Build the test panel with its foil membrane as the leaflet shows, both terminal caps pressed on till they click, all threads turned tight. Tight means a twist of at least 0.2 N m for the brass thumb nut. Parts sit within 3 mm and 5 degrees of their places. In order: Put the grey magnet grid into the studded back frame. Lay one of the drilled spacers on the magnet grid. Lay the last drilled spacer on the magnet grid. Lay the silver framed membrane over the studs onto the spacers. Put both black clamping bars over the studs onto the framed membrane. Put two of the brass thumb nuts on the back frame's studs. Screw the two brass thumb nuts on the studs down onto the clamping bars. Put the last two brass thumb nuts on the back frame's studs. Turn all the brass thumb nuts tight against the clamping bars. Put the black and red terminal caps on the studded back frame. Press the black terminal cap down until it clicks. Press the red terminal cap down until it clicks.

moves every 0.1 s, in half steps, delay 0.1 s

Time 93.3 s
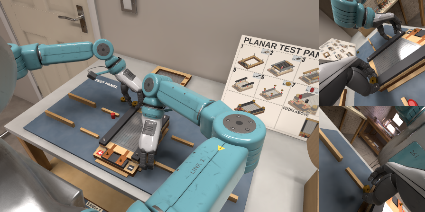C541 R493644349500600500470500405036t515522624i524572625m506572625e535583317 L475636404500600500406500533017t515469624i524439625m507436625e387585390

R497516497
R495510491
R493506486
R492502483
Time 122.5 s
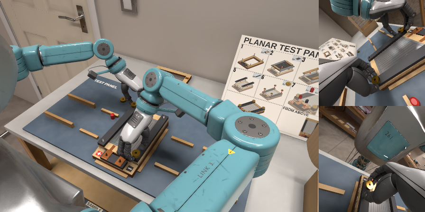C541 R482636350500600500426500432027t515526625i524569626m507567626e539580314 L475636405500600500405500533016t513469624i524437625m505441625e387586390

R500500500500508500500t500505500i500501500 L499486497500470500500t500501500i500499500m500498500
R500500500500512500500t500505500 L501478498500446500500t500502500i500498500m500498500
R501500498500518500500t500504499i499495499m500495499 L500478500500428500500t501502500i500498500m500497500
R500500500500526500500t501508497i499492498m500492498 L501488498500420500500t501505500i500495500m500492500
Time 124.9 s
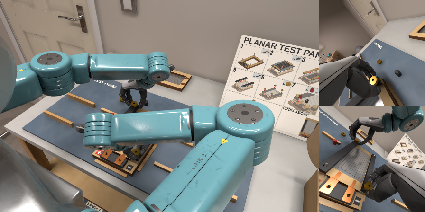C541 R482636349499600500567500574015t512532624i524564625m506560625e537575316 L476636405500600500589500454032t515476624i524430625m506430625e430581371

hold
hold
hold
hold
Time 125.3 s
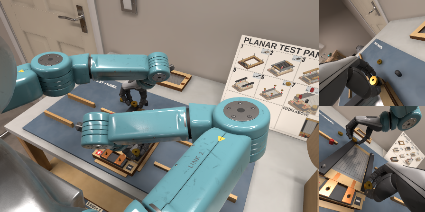C541 R482636349499600501568500573015t514532624i523565625m506560625e535574318 L476636405500600500589500454032t515476624i524430625m506430625e430581371

L499502502
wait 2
Rt506512496m500499499 Li500501500
R497498507498498499500t503506499i500497500e494492504 L497500503500502500500t500495500i500505500m500505500
R494496508498492499500t500499500i500501500m500501500e492478503 L494500504500504500500t500490500m500510500
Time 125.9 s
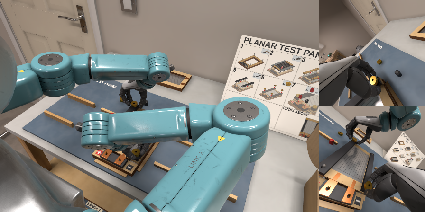C541 R482636349499600501568500573015t514532624i523565625m506560624e535574318 L476636405500600500589500454031t515476624i524431625m506430625e430581371

R494486508500470500500e508460486 L495500502500508500500i500505500m500504500
R496478505500444500500t501499500i500502500m500501500e532458462 L497502501498512499500t500497500i500505500m500499500
R500480500498420499500t501500500i500503500m500501500e560480435 L500500500500522500500t500499500i500501500m500501500
R502486501498402499500t501498500i500504500m500502500e571494414 L499500502500536500500t501494498i500502499m500505499
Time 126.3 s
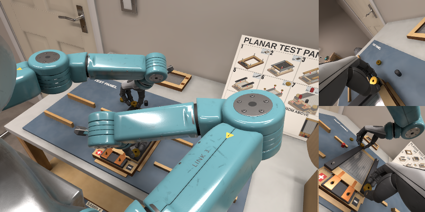C541 R481633350500600500538500593020t514529624i523567625m506563625e541567311 L475636405500600500584500445021t515471625i524436626m506435625e427581374

R502494501500394500500t501495500i500505500m500507500e569498404 L500500500500566500500t501491497i499503498m500506498
R502496501502394501500t501495500i500502500 L500500500500592500500t500493498i500502499m500504499
R500500500500402500500m500505500 L498500499500598500500t500492498e420474547
R500502500500410500500t500498500 L498500499498592499500t500491498i500502500m500505499
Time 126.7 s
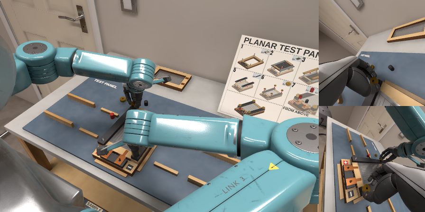C541 R481632349501600500465501594030t515525624i523571625m506569625e553565293 L475636405500600501541501409018t516470624i524437625m506436625e413577383

R501500503499418502500 L500500500498584499500t499489497i499503499m500506498
R502498505499426502500 L500500500500578500500t498488497i499504499
R500498504502430501500 L500500500500574500500e436486520
R499500502503428499500e501546513 L500500500498576499500t491489497i499505499m501507497
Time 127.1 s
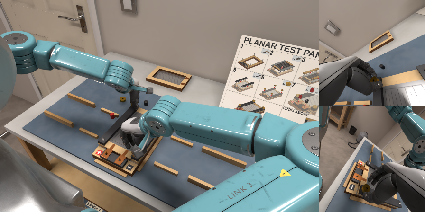C541 R482632350500600500421500562032t515524624i523570625m506570625e553562291 L474636405500600500485500401016t529468624i524437625m505438625e399574388

R499500502500418500500e501582522 L502500501500586500500t488489497
R500502500499410502500 L501500498500594500500
R498500499499406502500 L502500496500598500500
R499500497500408500500 L503500493498598499500t484493499i500507498m501502499e455492504
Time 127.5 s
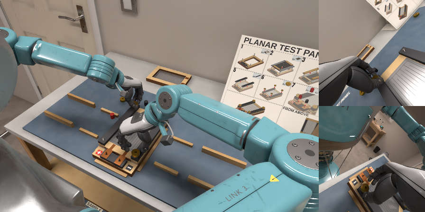C541 R481632350500600500400500505032t515524624i523570625m506570625e551576298 L475636405500600500430500429013t526466623i523436625m506439625e385574391

R500502500500414500500 L498502499500590500500t495490497m500506498e469488501
R499504502501424498500 L498502504498582499500t499489497i499506499
R498506499501432498500 L498502504498578499500i499505499m500509497
R498512499500444500500 L498502504500578500500
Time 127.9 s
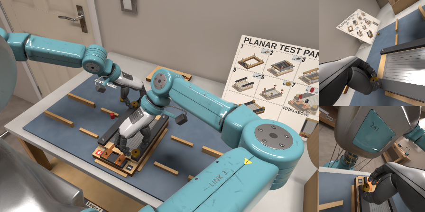C541 R481632350500600500413500451032t515524624i523570625m506570625e543579310 L475636405500600500402500482014t525466624i524437626m506438625e381574391

R500520500500460500500e474506528 L499502502500580500500e521564496
R502522501501470498500 L497500501499578502500e534572493
R500512500 L497502501497552501500
R500506500500494500500 L498502499
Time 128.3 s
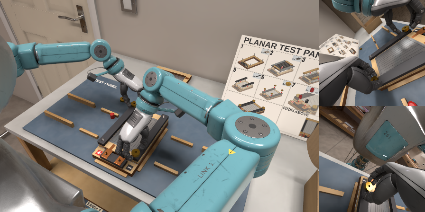C541 R481636350500600500426500432032t515524624i523570625m506570625e539581314 L475636405500600500405500532013t526466624i524437626m506439625e386586390

Lt496490497i498506498m500506497
L498500499500500500500t495492498m500505498
Lt495493498i499505499
Lt494494498i500504499
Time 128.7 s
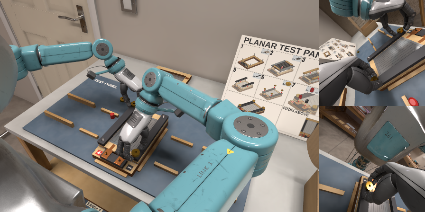C541 R481636350500600500427500432032t515524624i523570625m506570625e539581314 L475636405501600500406501533014t526466624i523437625m506439625e386586390

Rt500502500i500497500m500498500 Lt496495499i500503499m500504499
R500500500500502500500t500505500i500492500m500492500 L498500499500498500500t499498500i500501500m500501500
R498500499500504500500i500495500m500490500 L496498498500490500500t501500500i499499500m500500499
R499500497500506500500t500505500i500495500m500495500 L496488498499468502500t501501500i499499500m500499500
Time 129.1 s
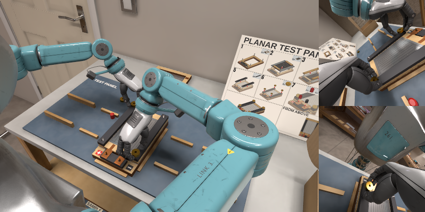C541 R481636350500600500426500433023t515527624i524565626m506564625e539581314 L474636405501600500405501530016t525468624i523436626m506437626e385586390

R500500500500510500500t500504500i500500499m501500500 L498480499499446502500t501502500i499498500m500499500
R500500500500520500500t500504500i500501500 L500478500500428500500t500503499i500498499m500499499
R500500500500528500500t501502499i500497499m500497499 L500486500500418500500t498506500i500495500m500496499e475472502
R501502498500548500500t501507498i499493499m499495498 L501492498501412498500t494506501i501495500m500494500e491482500
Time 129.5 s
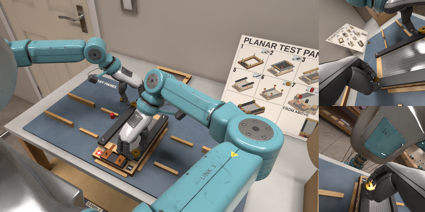C541 R481636350500600500418500443020t514529625i524565625m507563625e541581312 L474632405499600500401499484022t526471624i523433625m506434625e379580391

R503502499500574500500t502512496i499491498m499493497 L503496499501410498500t492505501i501497500
R503500499500596500500m500495498e549486434 L503498499501406498500t493503500
R503500499500606500500t503512497m500496499 L504500500500402500500t495502500m501499500
R501500498502606501500e537460436 L503498499500402500500
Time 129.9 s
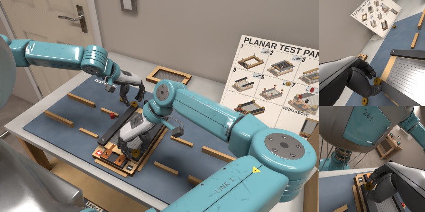C541 R482636350501600500400501493017t514530624i524564625m506561624e548579303 L474632405500600500426500432031t518476624i524430625m506430625e381579391

R501500498501592503500 L503498499500414500500
R501500498501580503500e512456468 L502500501500426500500
R498500499500574500500 L499502502500432500500t499500500
R499500497500572500500e501470492 L500500500500434500500e559500485
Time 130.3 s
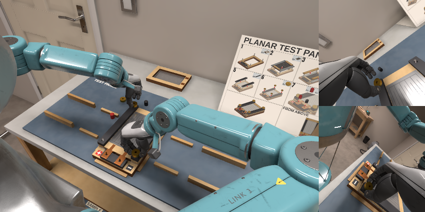C541 R482636350501600500420501560017t514530624i524563625m506560624e554569291 L474632405500600500483500401032t516477625i524430625m507429625e397579389

R497500497499572502500 L500500500500434500500
R497500497499574502500 L502500501502432501500
R496502498500584500500 L500500500500424500500e569498472
R498500499500596500500 L500502500500414500500e577476464
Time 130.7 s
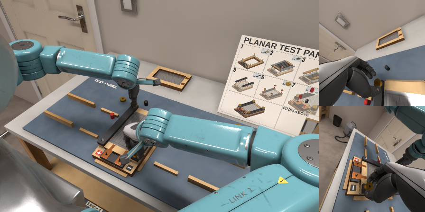C541 R482636350500600499462501593017t513530624i524563625m506561625e554571293 L475632405500600500533500406032t515477625i524430625m507429625e410580384

R497500501500606500500t505512497i498493498 L500502500500408500500e583470456
R497500501500614500500 L499506502502406501500
R497500501501616498500e423524604 L499514502502422501500e565512452
R500500500501612498500e414506595 L499526502500446500500
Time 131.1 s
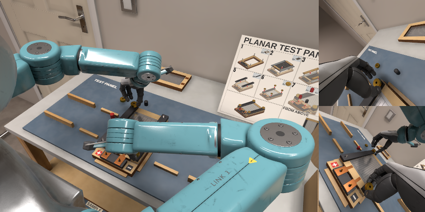C541 R481636349499600500539501592017t514530624i524562625m506561625e543576310 L474634405500600500583500444032t515477625i524430625m507429625e425578375

R498500499499578497500e436492565 L499520502500470500500
R498500499499536497500
hold
R499500502
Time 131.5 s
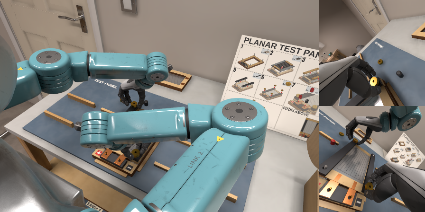C541 R481636349500600501568500573017t515530624i523563625m506561625e535575318 L474636405500600500589500455032t515477625i524430625m507429625e429580372

hold
Rt502507498i499496499m500497499 Lt500495500i500504500m500505500
R500500500500498500500t500501500i500499500m500499500e500486500 L500500500500504500500i500510500
R500494500500486500500t500499500i500501500m500501500e503466493 L500500500500506500500t500495500i500505500m500505500
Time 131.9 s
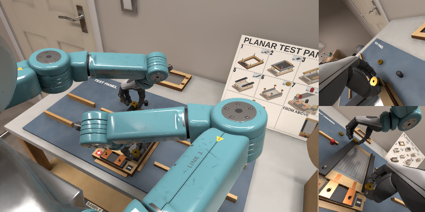C541 R481636349500600500568500574018t515529624i523563625m506561625e535574318 L474636405500600500589500454025t515474625i524434626m507433626e429580372

R500484500500462500500t500499500i500502500m500502500e522454475 L500500500500508500500t500498500i500506500m500506500
R500478500500436500500t500498500i500502500m500502500e546466451 L500500500500514500500t500499500i500501500m500503500
R500482500498412499500t500498500i500503500m500502500e566486426 L500502500500526500500t500495498i500503499m500501499
R502488501500400500500t500496500i500505500m500506500e572494407 L502500501500546500500t501489497i499504498m499502498
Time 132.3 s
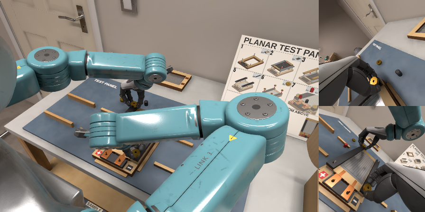C541 R481633350500600500532500595023t515527624i524566625m506564625e543568309 L474636405500600500583500445020t515473625i524438626m507437625e426579374

R502494501500394500500e567494403 L500500500500576500500t501486496i499506498m499504498
R502498501500396500500i500503500 L500500500500596500500t500488497
R502500501500404500500m501502500 L498500499500596500500i499506499m500506498
R500500500499412502500e514478463 L498498499498588499500m500505498
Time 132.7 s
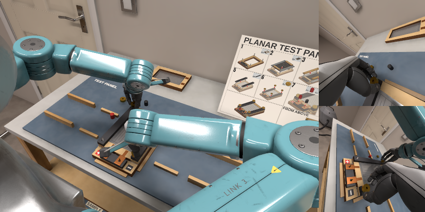C541 R482632349501600499460501592031t514524624i524570625m506570625e553566293 L475636405500600501537501407017t517470624i524439625m506437625e412575383

R501500503499420502500 L498498499498582499500
R500498504501426503500 L498500499500578500500t497488497e435484523
R500498504502428501500e502520505 L499500497500576500500
R499500502502422501500e502564516 L501500498498582499500t490488497i499507498m501506498
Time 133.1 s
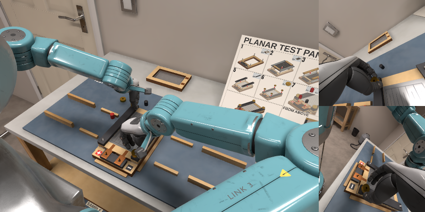C541 R482632350500600500418500558031t514524624i524570625m507570625e554564291 L474636405500600501482501402016t529468624i523438626m505437625e398572388

R498502499500412500500e492578532 L501500498498592499500t486490497i499508497
R498500499500408500500 L501500498500598500500t481491498i499509497
R498498499500408500500 L501500494500598500500t476493499i499510497m502504499
R499500497500410500500 L500502496499596502500e459492504
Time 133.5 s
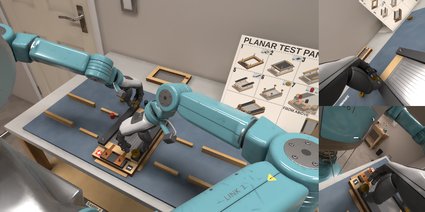C541 R482632350500600500400500498031t514524624i524570625m507570625e550577299 L474636404500600501425500434015t520468624i524438626m506437625e385571391

R498504499500420500500 L497504501497586501500t494490497i499509497m500508497
R499506502500430500500e462506551 L498502505498578499500t499489497i499506498
R499508502501436498500 L498502505498574499500t501489496
R500512500501450498500 L499502506500576500500
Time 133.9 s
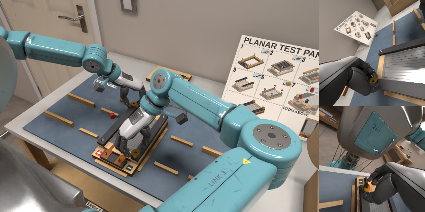C541 R481633350500600500415499448031t514524624i524570625m507570625e542579310 L474636404499600500401499486016t518469624i525440625m506436625e381573391

R500520500501464498500 L499502506500578500500e521574498
R500520500500474500500 L498502504499570497500t500489497i498507498e528576495
R499512502500486500500 L498502504496542498500
L498502504498516499500
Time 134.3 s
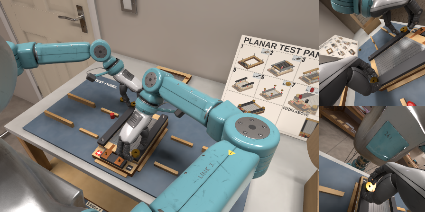C541 R481636350500600500427499432031t514524624i524570625m507570625e539581314 L474636404501600500405501530015t520469624i524439625m506438625e384583391

hold
Rt501499500
Rt501501500i500499500m500499500 L499502502499498502500t499490497m500507497
Rt500505500i500495500m500495500 L499500502499496502500t500496499i499503499m500503499
R501500498500502500500 L497500501499494502500t500501500i500499500m500499500
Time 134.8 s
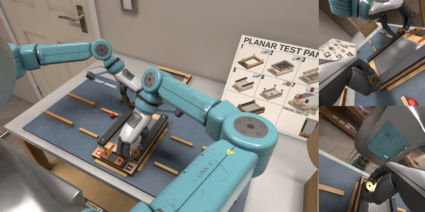C541 R481636350500600500427500432030t515524624i524569625m507570625e539581314 L474636404501600500405501533015t521468624i524439626m506438625e386585390

R501502498500506500500i500495500m500495500 L497492501499476502500
R500502500500510500500t500504500i500499500m500495500 L497482501499452502500t500502500i500499500m500499500
R498500499500518500500t500504500m500495500 L499478502500432500500t500502500i500498500m500499500
R500502500500526500500t501504500m500499500 L500484500500420500500t500504500i500497499m500498499
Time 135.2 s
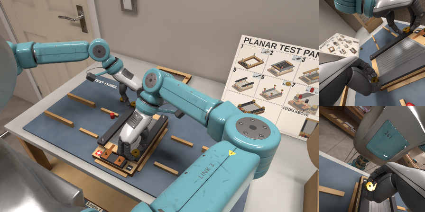C541 R481636350500600500425500434022t515528624i524566626m507564626e539581313 L474634404500600500401500516020t521470624i524436626m506434626e382582391

R502502501500538500500t501501499i500498499m500499499 L501492498498416499500t497505500i500492499m500495499e488476501
R502502501500562500500t501506498i500495499m499497498e537492455 L503496499498414499500t496505500i500494500m500496500
R503502499500586500500t502510497i499493498m499494497 L502498501501410498500t496503500
R503500499500604500500t502512497m500493498 L502498501501404498500t497502500
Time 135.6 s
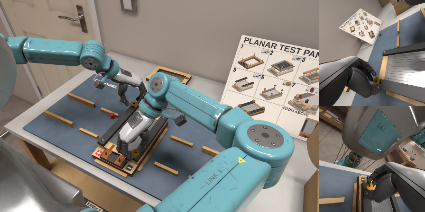C541 R481636350501600500406501466018t514531624i524564625m506562625e547580304 L474632404499600500412499452031t518475624i524429625m506430625e381576391

R503500499499610502500t503511497m500494498e546474426 L504498502501398498500
R502500501501600503500e532456442 L504498502500406500500t498501500
R501500498502586501500 L502500501500420500500
R499500497500578500500 L500500500500428500500
